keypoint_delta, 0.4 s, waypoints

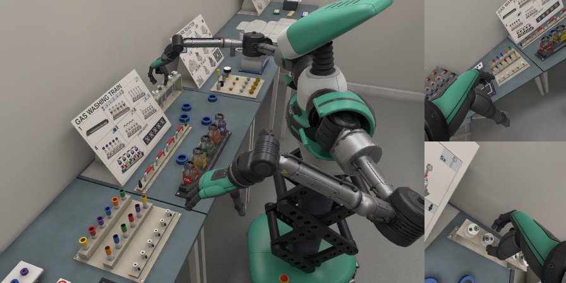R -262 760 1437, 1 100 0, -94 1 35, 41, tips 15 19 124, 23 75 125, 6 75 125, -10 40 66, -21 39 60. L 2 610 535, 1 100 0, 94 -1 -35, 96, tips 15 12 123, 21 -106 124, 4 -106 125, -13 -107 122, -28 -104 102. Base. Camera 908, -1 62 79, 100 2 0

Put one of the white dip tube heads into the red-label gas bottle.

R501505500498500500498499501t500500500i500500500m500500500r499500500l499500500 L501500500 B500500500
